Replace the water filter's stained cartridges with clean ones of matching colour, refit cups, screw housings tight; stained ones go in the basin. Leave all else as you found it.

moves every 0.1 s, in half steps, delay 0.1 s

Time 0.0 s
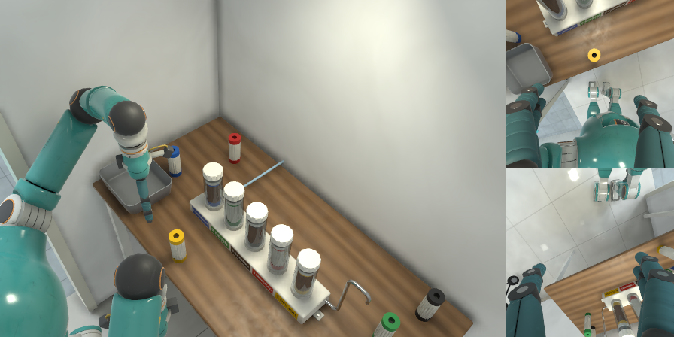C547 R466708330500600500470500595126t500425646i512574647m488574647e459685265 L444706417500600500530500405126t500575645i512426647m488426647e404683469

hold
R500498500 L500496500
R498490500e498490500 L498488500e498490498
R498478500e496478500 L498480500e494478498
R498470500e494468500 L498470500e494468498
R500462500e494462500 L500462500e494462496
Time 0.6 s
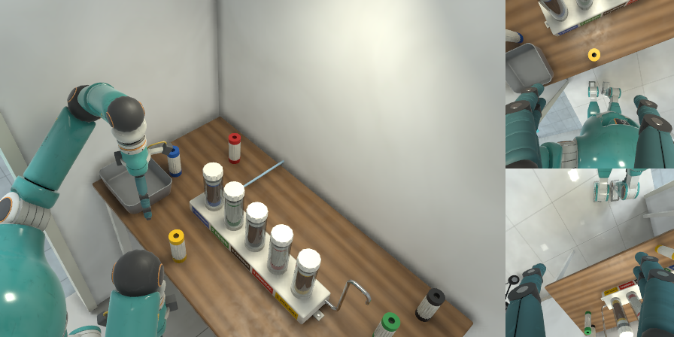C547 R466704330500600500470500595126t500425646i512574647m488574647e458683265 L444703417500600500530500405126t500575645i512426647m488426647e403681469

R500454500e492458502 L500456498e494458494
R500452500500500498500e494458504 L500452500500500498500e494458492
R500454500e494460504 L500452500e494458494
R500458500e494460502 L498458500e496460494
R500464500e494462500 L500464500e496462496
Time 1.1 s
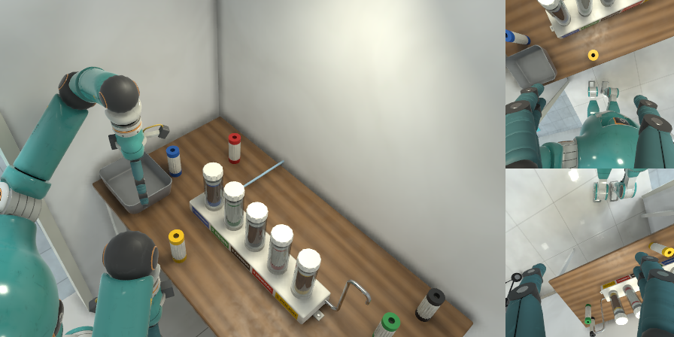C547 R466692330501600500470500595126t500425646i512574647m488574647e457672266 L444690417501600500530500405126t500575645i512426647m488426647e401670467

R500462500e494462500 L500462500e494460496
R500458500e494460500 L500458500e494458494
R498460500e494460500 L500460500e496458496
R498460500e494458500 L500460500e494458496
R500456500e492456500 L498456500e494456494
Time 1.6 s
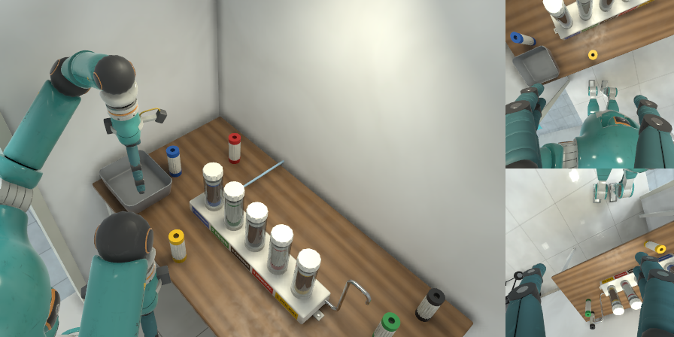C547 R465681329501600500470501595126t500425646i512574647m488574647e455661266 L444679417500600500530500405126t500575645i512426647m488426647e400658466

R500456500e494458500 L498456500e494458496
R498458500e494458500 L500458500e494458496
R498456500e492456500 L500456500502500498500e492454494
R498458500500500498500e494460498 L498458500e494458496
R498456498e492456498 L498454498e492456496
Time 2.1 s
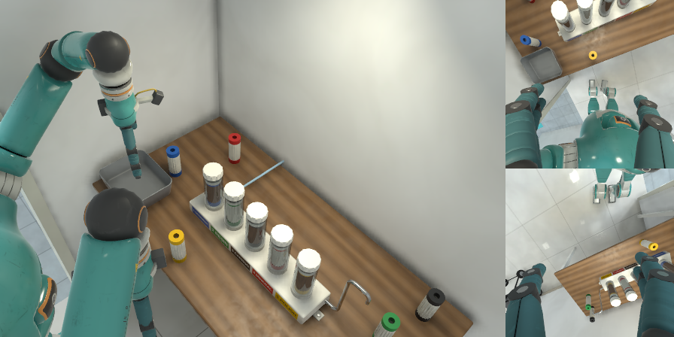C547 R465668329501600500470500595126t500425646i512574647m488574647e453648266 L444666417501600500530500405126t500575645i512426647m488426647e398646464

R500456498e492456500 L498456498e492456494
R500454500e490456499 L498456500e490456493
R498456500e490458499 L500456500e490456493
R498456500e490458499 L500456500e490456491
R500458500e488458501 L500456500e489456489
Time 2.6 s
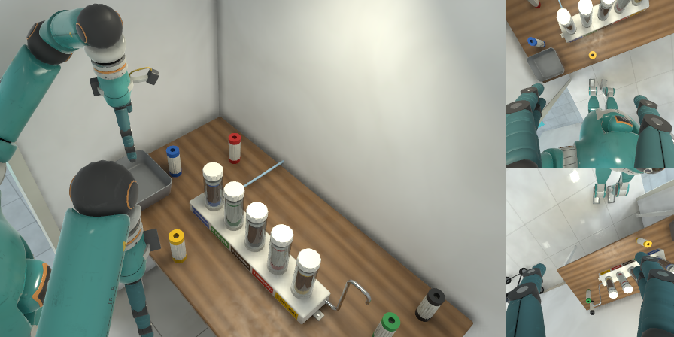C547 R465656329502600500470501595126t500425646i512574647m488574647e450636266 L443654416501600500530500405126t500575645i512426647m488426647e396634462

R502462500e486460501 L500460500e487458489
R504468502e484462501 L502470500e485462487
R504478502e480466501 L504480502e483466487
R506490502500500502500e486480501 L506490502500500502500e489480489
R508502502500500504500 L508502502e500496494
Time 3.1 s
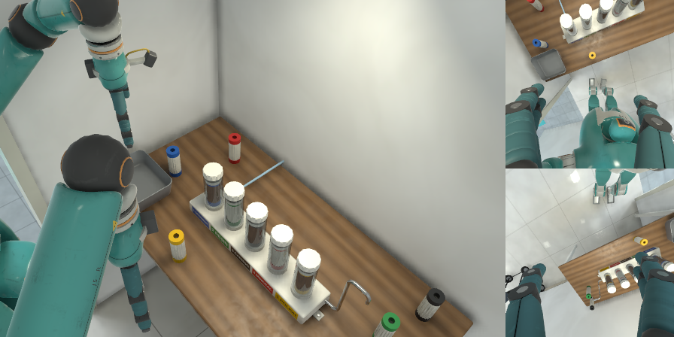C547 R465647329502600500470501595126t500425646i512574647m488574647e446625267 L443646417501600500530500405126t500575645i512426647m488426647e392622459

R506502502 L506502502500500502500
R502502500 L502502502
hold
hold
hold
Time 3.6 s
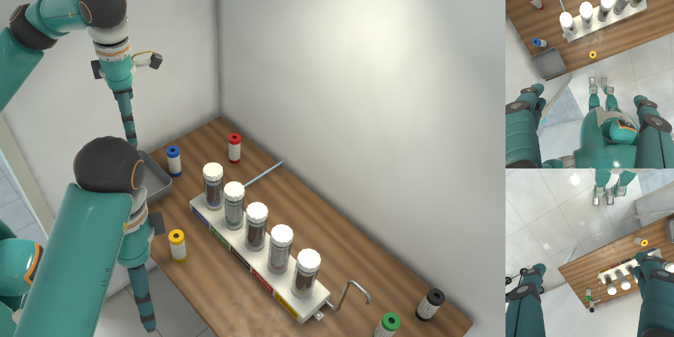C547 R466648330500600500470500595126t500425646i512574647m488574647e446624267 L445646417499600500530500405126t500575645i512426647m488426647e393622458

E511512
E534539
E562571
E582594
E587600
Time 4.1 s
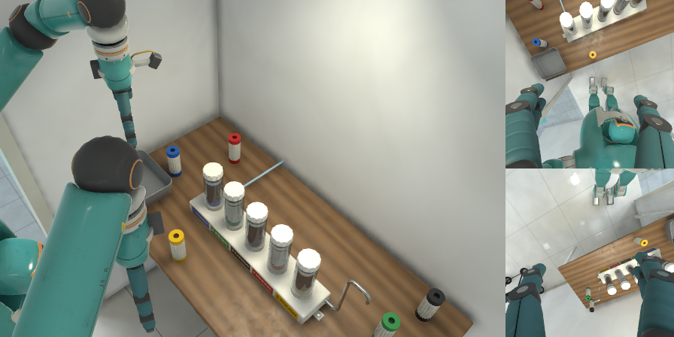C547 R466648330500600500470500595126t500425646i512574647m488574647e446624267 L445646417499600500530500405126t500575645i512426647m488426647e392622458

E572583
E545552
hold
hold
hold
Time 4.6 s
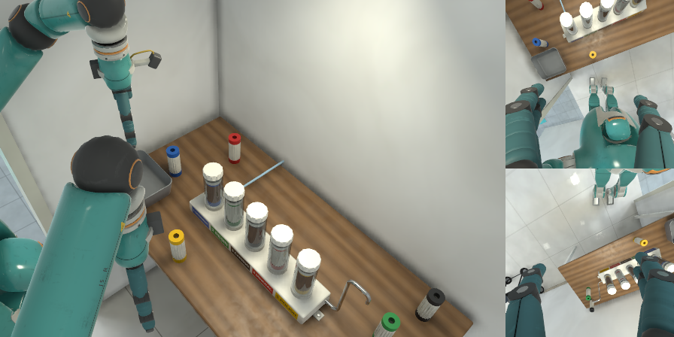C547 R466648330500600500470500595126t500425646i512574647m488574647e446624267 L444646417499600500530500405126t500575645i512426647m488426647e392622458

hold
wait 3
B503497505
B508492512
B514487520
B520483527
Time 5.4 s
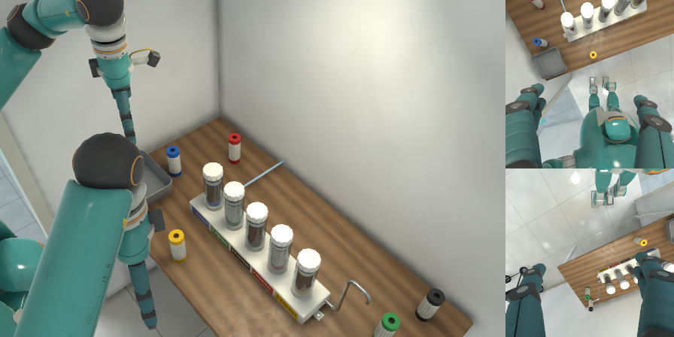C547 R468647331501600500468501595126t500425646i512574647m488574647e449624268 L444646418500600500532500405126t500575645i512426647m488426647e392622458

B525479533
B529475539
B532472545
B536470550
B539468553
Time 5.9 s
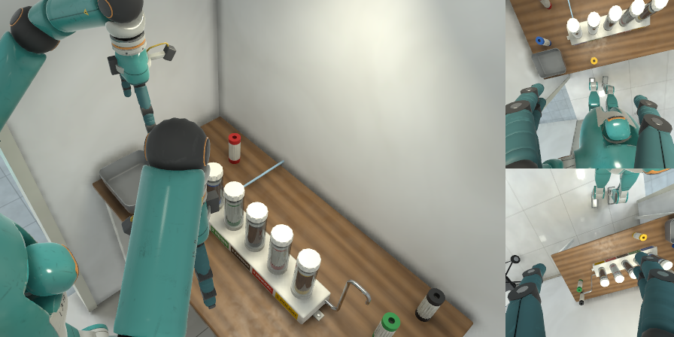C547 R487648339500600500456500590126t500425646i512574647m488574647e477624274 L452646422500600500544500410126t500575645i512426647m488426647e395622455

B540467555
B541466556
B541466556
B540466555
B539468553
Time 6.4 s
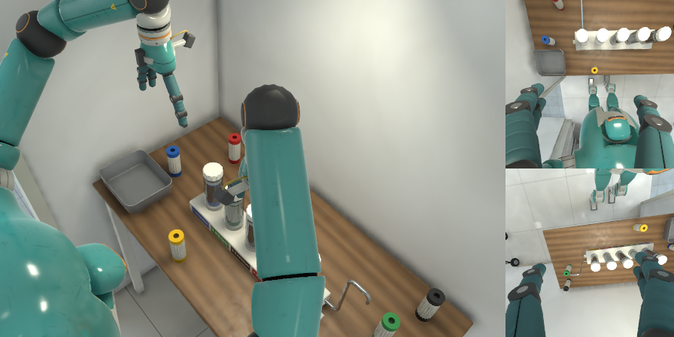C547 R514648357500600500438500578126t500425646i512574647m488574647e517624292 L462646431499600500562500422126t500575645i512426647m488426647e399622451

B537470550
B533472546
L498500501 B529474541
B525478535
B521482529
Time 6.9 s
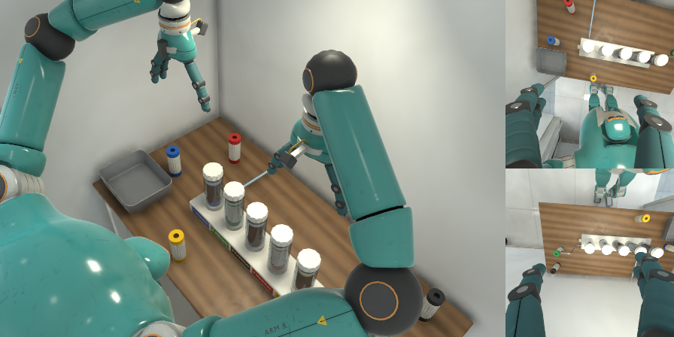C547 R534648378500600500424500565126t500425646i512574647m488574647e549624314 L470646441499600500575500434126t500575645i512426647m488426647e404622448

B516487522
B510491514
B504496506
hold
hold
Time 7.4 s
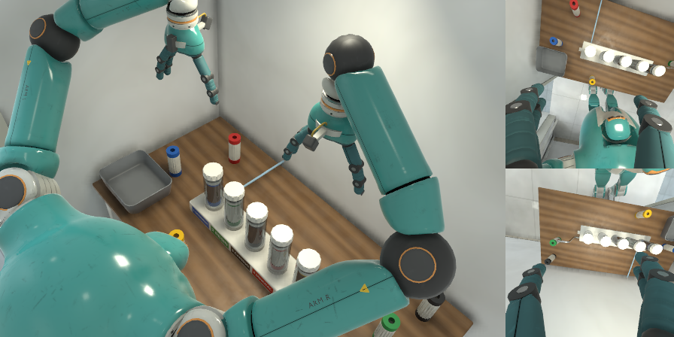C547 R541648387500600500420500560126t500425646i512574647m488574647e561624324 L472646445499600499580500440126t500575645i512426647m488426647e406622448

hold
hold
hold
hold
hold
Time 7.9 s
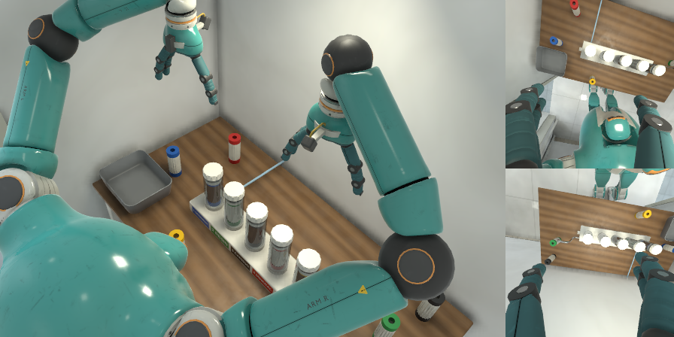C547 R541648386500600500420500560126t500425646i512574647m488574647e560624324 L472646445499600500580500440126t500575645i512426647m488426647e406622448

hold
hold
hold
E488500
E468500
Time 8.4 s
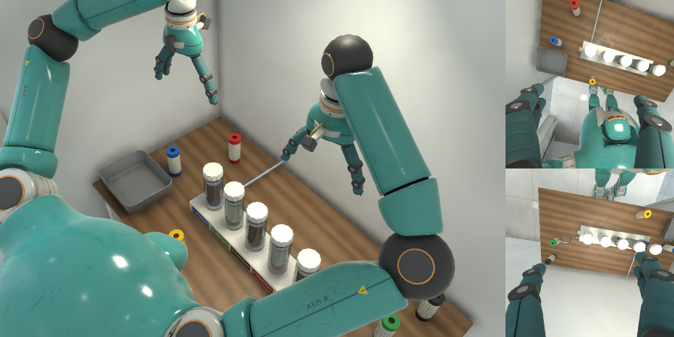C547 R540648386500600500420500560126t500425646i512574647m488574647e560624324 L472646445499600500580500440126t500575645i512426647m488426647e406622448

E452500
E453500
hold
hold
hold
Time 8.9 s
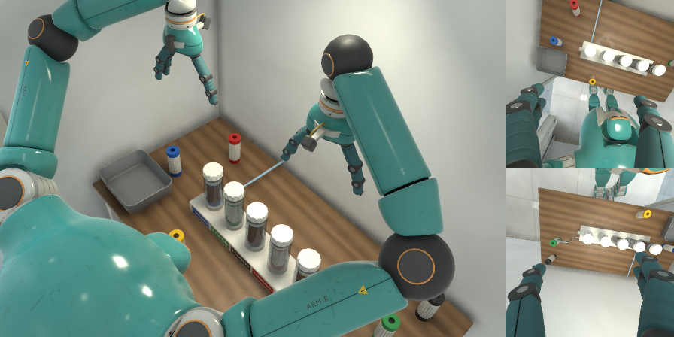C547 R540648386500600500420500560126t500425646i512574647m488574647e560624324 L472646445499600500580500440126t500575645i512426647m488426647e406622448

hold
hold
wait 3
R501500502502502499500
R503500508506504498500
R507502512510506497500
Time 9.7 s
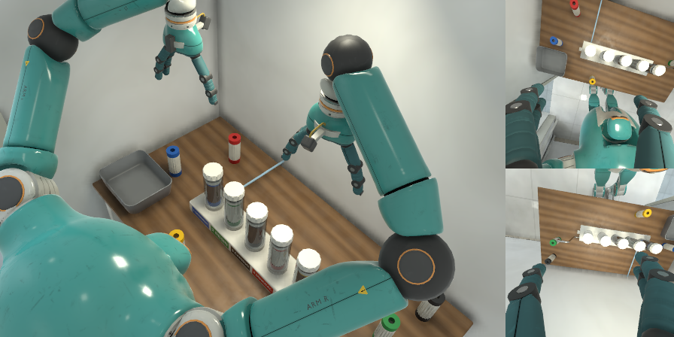C547 R541648387501600501420500561126t500425646i512574647m488574647e560624324 L472646445499600500580500440126t500575645i512426647m488426647e406622448

R511502519515510496500
R513502525519512496500
R517500530525514494500
R521496535530516493500
R523490538534518492500
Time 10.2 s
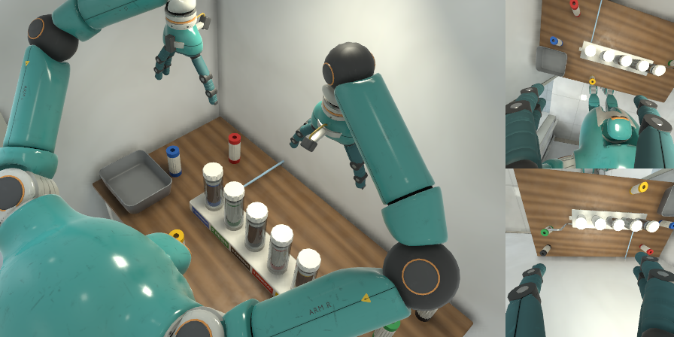C547 R545648394507598519427492568126t500425646i512574647m488574647e561625321 L472646445499600500580500440126t500575645i512426647m488426647e406622448

R527486543538518491500
R531478545543518491500
R532470546546516491500
R531460545550514490500e504504465
R528448541554512490500
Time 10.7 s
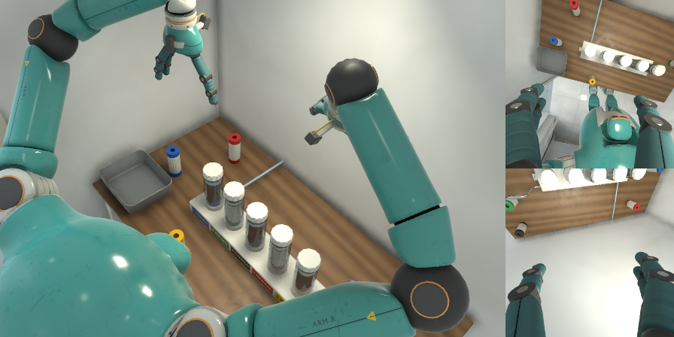C547 R553642407520583552437470572126t500425646i512574647m488574647e563628315 L472646445499600500580500440126t500575645i512426647m488426647e406622448

R523436538559510489500
R518430534560504488500
R510426527559498486500e505512459
R503436525555494487500e501510462
R499458526548488484500e503514468
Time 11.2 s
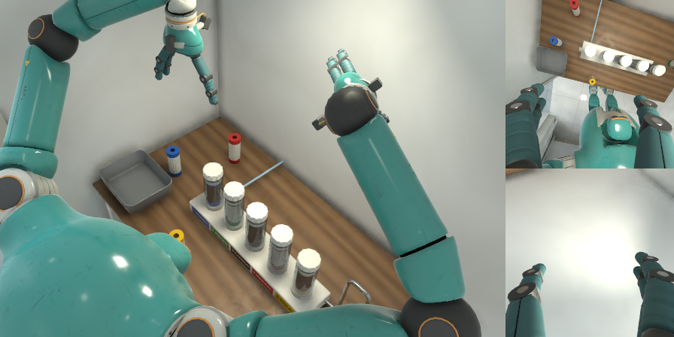C547 R558623417530541586435443550126t500425646i512574647m488574647e565630305 L472646445499600500580500440126t500575645i512426647m488426647e406622448

R493482528541482482500e505518474
R483498527535476479500e506518478
R472510526528470477500e504516482
R462522526522466469500e504516489
R453534525517462460500e505514496
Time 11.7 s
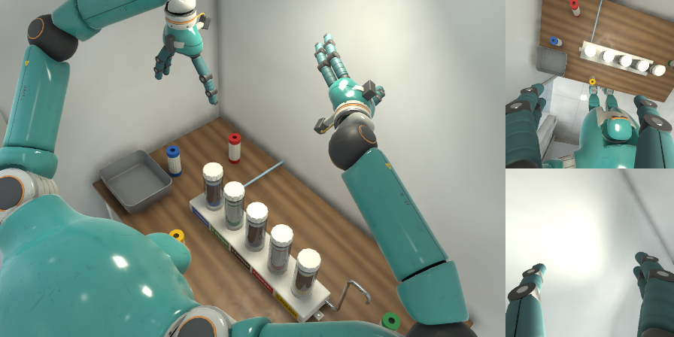C547 R553619425514505599417446514126t500425646i512574647m488574647e566634298 L472646444500600500580500440126t500575645i512426647m488426647e405622447

R443546520514456455500e506512501
R423542507511452457500e504508505
R406536495508448467500e504504509
R396526480504444472500e499502508
R398536466498444474500
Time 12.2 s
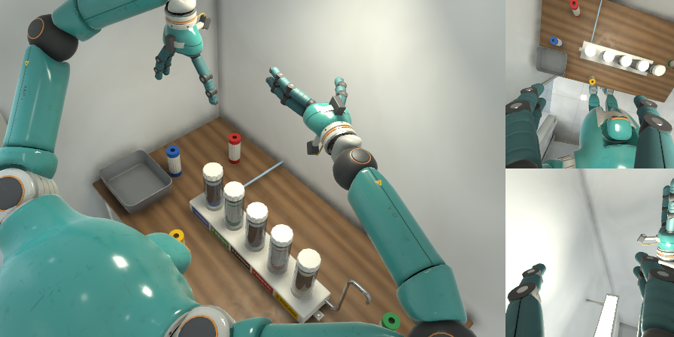C547 R531630427469497595407479469126t500425646i512574647m488574647e567637299 L472646445499600500580500440126t500575645i512426647m488426647e406622447

R406556457489446471500e500498507
R422574451480448470500e500498510
R438588446473454467500e500498510
R458598444468460464500e500498510
R479606441463466460500e501500512
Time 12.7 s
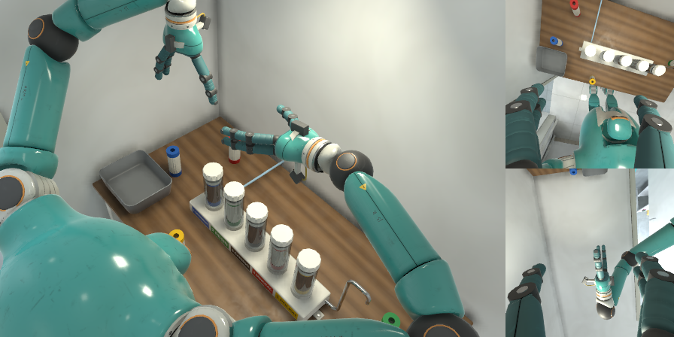C547 R509649413432525569428493431126t500425646i512574647m488574647e567637300 L472646445499600500580500440126t500575645i512426647m488426647e406622448

R502606442460474460500e502500506
R520602443460480460500e502502509
R534594445461486457500e500498510
R546586448462492456500e500498510
R556576451463498457500e500498510
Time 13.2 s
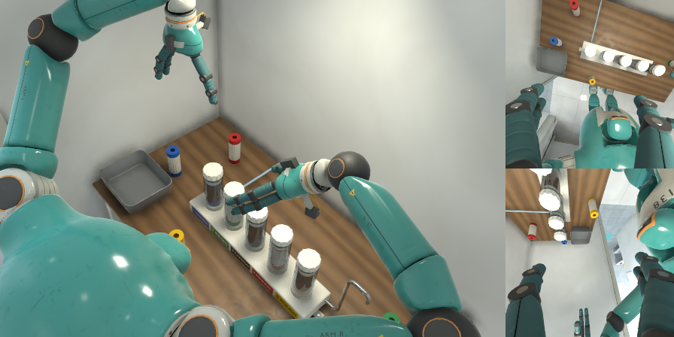C547 R513678396439570537440490421126t500425646i512574647m488574647e568637302 L472646444500600500580500440126t500575645i512426647m488426647e405622447

R562564456466502458500e500498510
R566554461470504460500e498496511
R565542464474506462500e500500507
R562532466477508465500
R559526472479508468500
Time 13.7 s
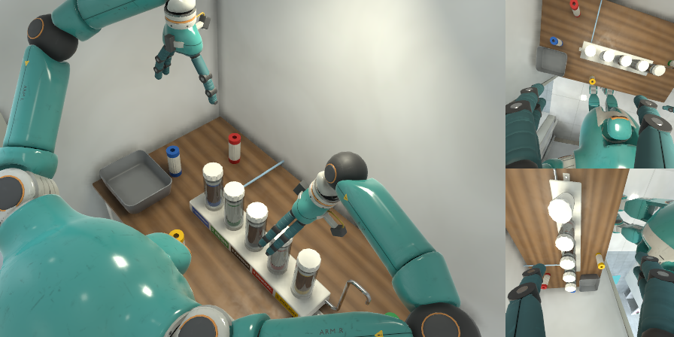C547 R531694384471595514434491426126t500425646i512574647m488574647e568637304 L472646444500600500580500440126t500575645i512426647m488426647e405622447

R553516478483508470500
R546512478487508475500
R537506483489508478500
R530504487493506483500e502506503
R521502492493504488500
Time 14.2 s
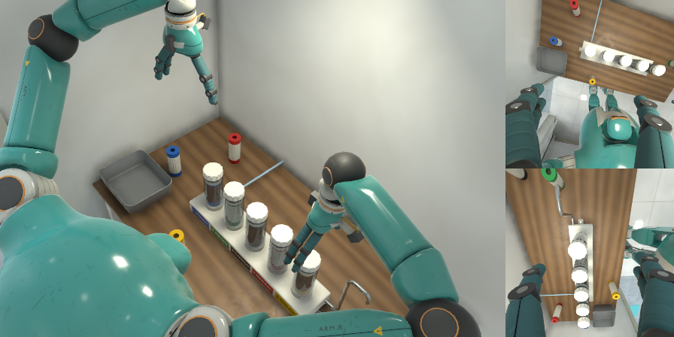C547 R545698378496600502427498432126t500425646i512574647m488574647e567636305 L472646444499600500580500440126t500575645i512426647m488426647e406622448

R514502495
hold
hold
R500500500500500497500
hold
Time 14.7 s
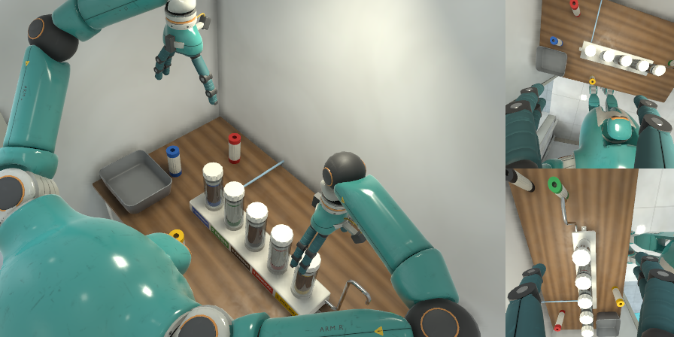C547 R547698377500600500426500433126t500425646i512574647m488574647e568637305 L472646445499600500580500440126t500575645i512426647m488426647e406622448

R497500500500500500500t500502500i500498500m500498500 Lt500497500i500503500m500503500
Rt500511500i500489500m500489500 L501510502500510500500t500489500i500511500m500511500e494498499
R500500500t500512500i500488500m500488500 L504524505500522500500t500488500i500512500m500512500e490498500
Rt500511500i500489500m500489500 L508548511500546500500t500489500i500511500m500511500e486500501
Rt500508499i500490499m500490499 L510572517500570500500t500492500i500511500m500511500e485508506
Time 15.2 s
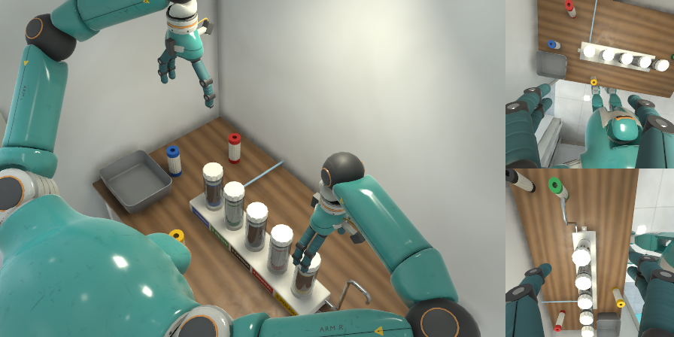C547 R547698377500600500426500433110t500436646i512563647m488563647e568637305 L472650445499600500572500430110t500564646i512437647m488437647e405622448

Rt500506500i500489500m500489500 L513588520500584500500t500494500i500511500m500511500e490526517
Rt500505500i500489500m500489500 L515602524498592501500t500495500i500511500m500511500e499548528
Rt500506500i500488500m500488500 L515600524500596500500t500494500i500511500m500511500e501558532
Rt500507500i500496500m500496500 L515598524499598498500t500493500i500504500m500504500e503556528
Rt500508500i500496500m500496500 L515604524500598500500t500492500i500504500m500504500
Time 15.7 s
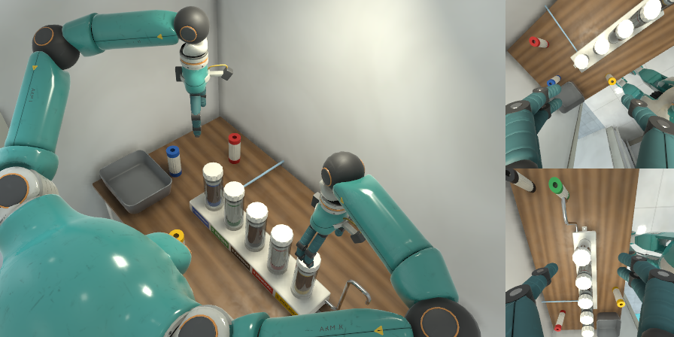C547 R547698377500600500426500433086t500445646i512547647m488547647e568637305 L476675451499600500496500400086t500555646i512452647m488452647e403631453

Rt500508500i500496500m500496500 L517600523500598500500t500492500i500503500m500503500
Rt500499500i500498500m500498500 L515600521500598500500t500495500i500508500m500508500
Rt500513499i500486499m500486499 L514602522500598500500t500502500i500501500m500501500
Rt500503500i500499500m500498500 L514596522500592500500t500498500
Rt500504500 L514586519500584500500t500484498i500510499m500510499
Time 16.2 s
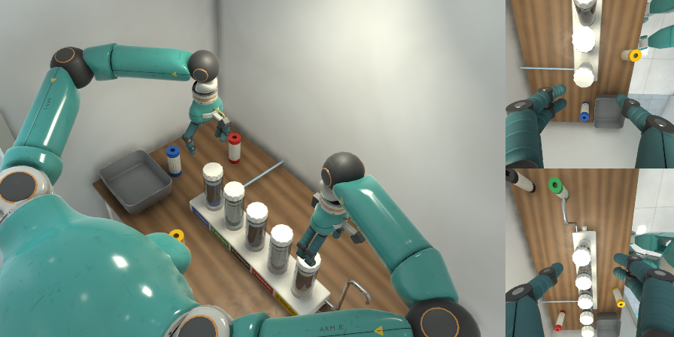C547 R547698377500600500426500433068t500455646i512540647m488540647e568637305 L480704457500600500418499443074t500548646i512457647m488457647e405647459

Rt500499500i500504500 L511564514500566500500t500499500i500499500m500499500
Ri500502500m500503500 L507542510500542500500t500501500
Ri500501500 L502520506500520500500
hold
L500500500502502499500
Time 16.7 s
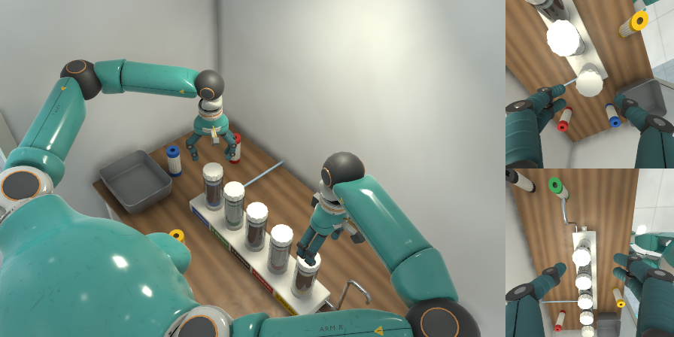C547 R547698377500600500426500433069t500456646i512542647m488542647e568637305 L482716460500600500402500483072t500545646i512456647m488456647e407657461

hold
L500502500
L500512500
L500524500
L499546498500502500500
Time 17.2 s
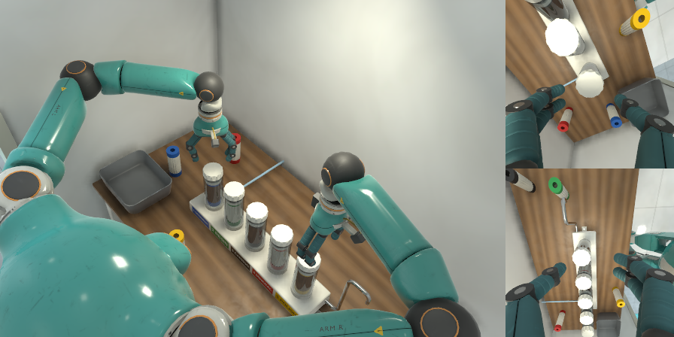C547 R547698377500600500426500433069t500456646i512543647m488543647e568637305 L482718460500600500401500483072t500545646i512456647m488456647e407657461

L497566500500506500500
L500562500
L500542500500502500500
L500520500
L500508500
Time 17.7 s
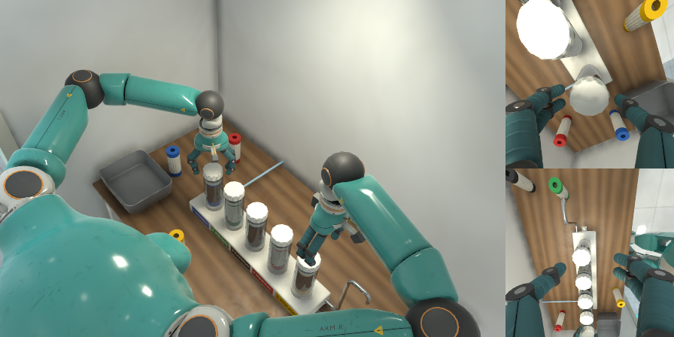C547 R547698377500600500426500433069t500456646i512543647m488543647e568637305 L482732460500600500401500486072t500545646i512456647m488456647e408664461

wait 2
Lt500498500i500502500m500502500
L498500501500498500500t500490500i500510500m500510500
Lt500489500i500512500m500512500
L499498498500498500500t500489500i500512500m500512500
L500498500500496500500t500496499i500503499m500503499
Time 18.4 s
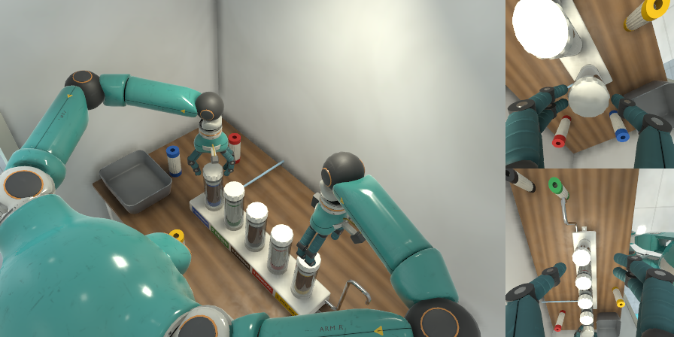C547 R547698377500600500426500433069t500456646i512543647m488543647e568637305 L482732460500600500401500485059t500538646i512463647m488463647e407665461

L500500500500496500500t500482495i500514497m500513497
L500500500500496500500t500467487i500526492m500525492
L500498500500494500500t500457479i500536488m500535488
L500498500500488500500i500535488
L500498500500482500500t500457479i500537487m500536487
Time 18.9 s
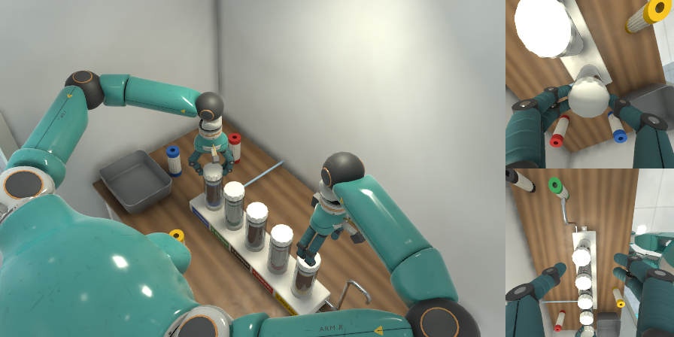C547 R547698377500600500426500433069t500456646i512543647m488543647e568637305 L482732460500600500402500481047t500532645i512467646m488468646e407665461

L500498500500472500500t500458480m500535488
L500498500500462500500t500459481i500536488
L500498500500446500500i500535488m500534488
L500498500500430500500
L500498500500410500500t500460482m500533489e500490500
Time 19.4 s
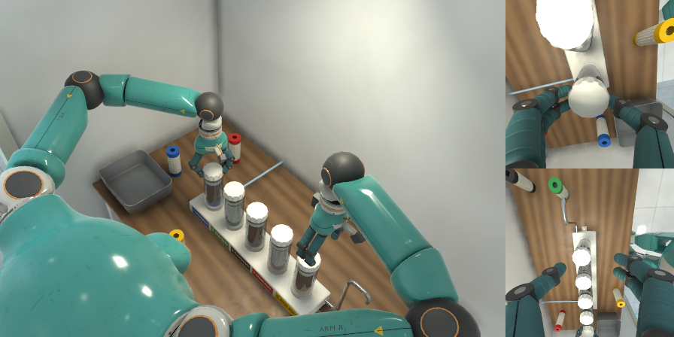C547 R547698377500600500426500433069t500456646i512543647m488543647e568637305 L482732460500600500412500452047t500532644i512467646m488468646e407665461

L500496503500396497500i500534488
L500496503502390499500m500532489
L500496503500388500500t500461482
L501496504502388499500
L499496506502390499500
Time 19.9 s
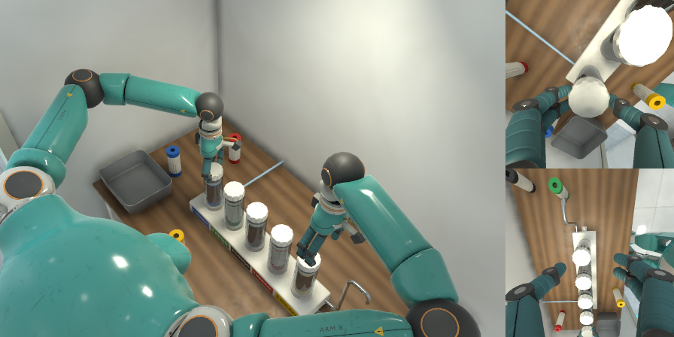C547 R547698377500600500426500433069t500456646i512543647m488543647e568637305 L482732459500600500488500401047t500532644i512467646m488469646e408664461

L499496506502388499500
L499496506502388499500e500490500
L496496505502388499500
L496496505502388499500
L496496505500388500500
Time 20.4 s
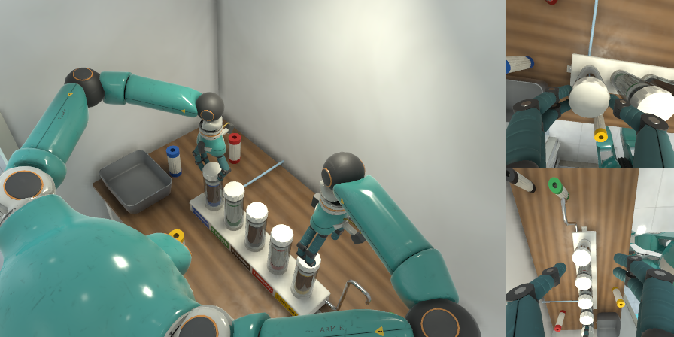C547 R547698377500600500426500433069t500456646i512543647m488543647e568637305 L482732459500600500580500439047t500532644i512468646m488469646e408663461

L496496505500388500500
L495494506502388499500e500488497
L495494506503388500500
L494494505500390500500
L494494505500390500500
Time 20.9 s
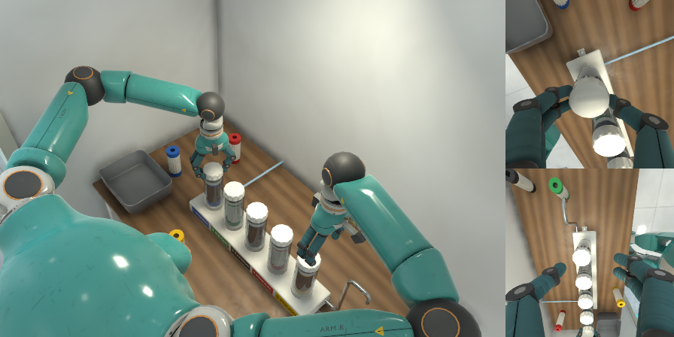C547 R547698377500600500426500433069t500456646i512543647m488543647e568637305 L483732459500600500592500539047t500532644i512468646m488469646e408661461

L494494505502388499500
L492494503503388500500
L492494503500388500500e497488500
L494494502500388500500
L493494500501388502500
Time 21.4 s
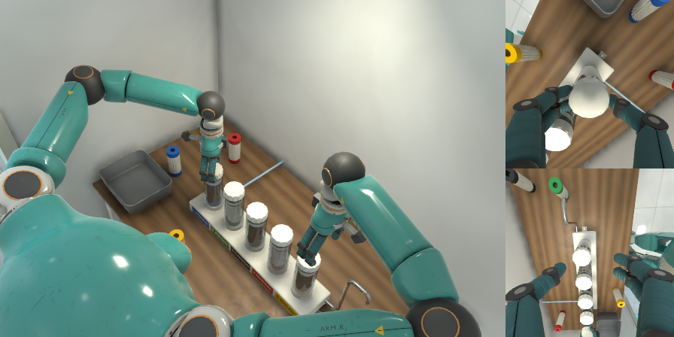C547 R547698377500600500426500433069t500456646i512543647m488543647e568637305 L483732460500600499512501599047t500532644i512468646m488469646e408661461

L493494500503388500500
L494494499502388499500
L494492499500392500500
L494492499500408500500
L496492498501430502500e502486499
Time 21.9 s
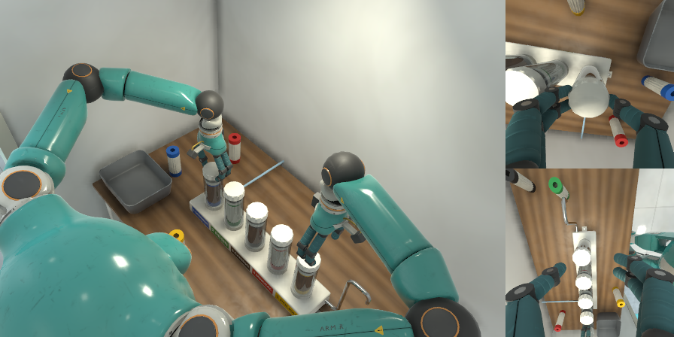C547 R547698377500600500426500433069t500456646i512543647m488543647e568637305 L482732460501600499420501560047t500532644i512468646m488469646e408659461

L497494500501460502500
hold
hold
hold
L497494500500502500500t500479494i500518496m500517496
L499496498500506500500t500499500i500501500m500501500
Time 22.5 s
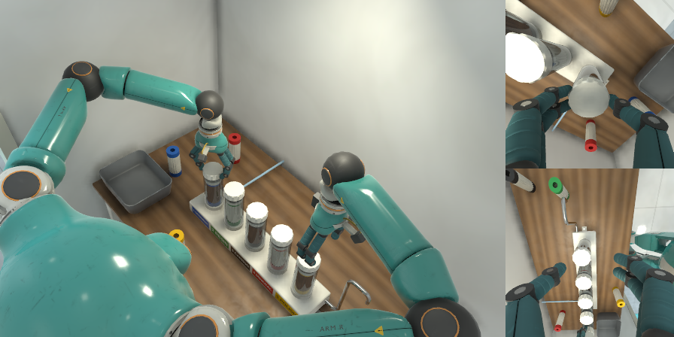C547 R547698377500600500426500433069t500456646i512543647m488543647e568637305 L482732460501600500405501530047t500532644i512468646m488469646e408658461

L500498500501510502500t500502500i500499500m500499500
L500500500500516503500t500503500i500498500m500498500
L500502500500538503500t500503500i500497500m500497500
L500502500500564500500t500507500i500494500m500493500
L500502500500588500500i500494500m500492500
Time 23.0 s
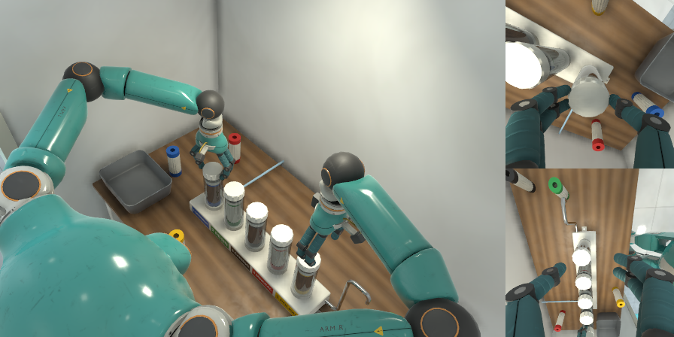C547 R547698377500600500426500433069t500456646i512543647m488543647e568637305 L482731460500600500411500546053t500535645i512464647m488466646e409659461

L500500500500606500500i500496500m500494500
L500498500501614502500t500502501m500498500
L500498500501616502500
L500500497498616501500e502500499
L499500498498616501500
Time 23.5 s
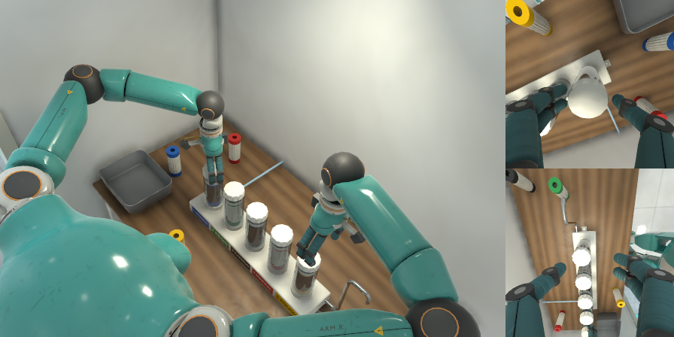C547 R547698377500600500426500433069t500456646i512543647m488543647e568637305 L482732460500600500487500599066t500542645i512459647m488459647e408661461

L500498500500616500500
L500502500501614502500
L500500500501614502500
L500498500500616500500
L500498500500616500500
